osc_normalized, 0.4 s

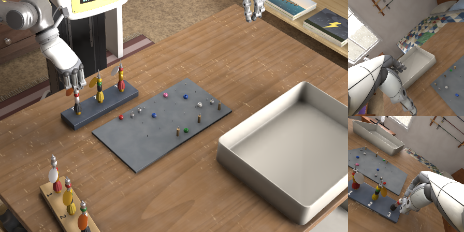R 541 -310 129, 1 7 -100, 99 13 2, 0, tips 18 41 122, 19 62 124, 7 47 75, -11 44 67. L 678 135 323, 0 0 -100, -100 0 0, 104, tips 9 10 133, 25 -112 135, 6 -113 135, -11 -113 131. Camera 1686 -809 1203, -58 43 -69, 56 83 5

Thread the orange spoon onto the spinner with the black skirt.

[0.003, -0.002, -0.078, 0.000, 0.000, 0.000, 1.00, 0.000, 0.000, 0.000, 0.000, 0.000, 0.000, 0.000, 0.000, 0.000, 0.000, 0.000, 0.000, 0.000, 0.000, 0.000, 0.000, 0.000, 0.000, -1.00, 0.000, 0.000, 0.000, 0.000, 0.000, 0.000, 0.000, 0.000, 0.000, 0.000, 0.000, 0.000]
